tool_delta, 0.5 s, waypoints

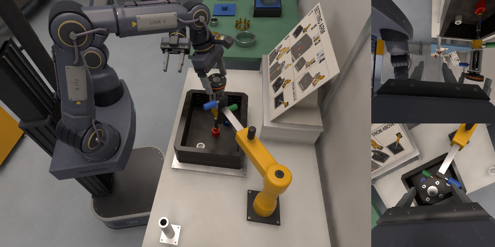R 51 551 595, 26 95 -15, -51 0 -86, 92. L -105 592 727, -17 41 -90, 98 0 -18, 46. Base. Camera 884, -7 79 61, 100 9 0

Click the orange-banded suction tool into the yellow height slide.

R473525407500500500500 L500500500500500500500 B500500500
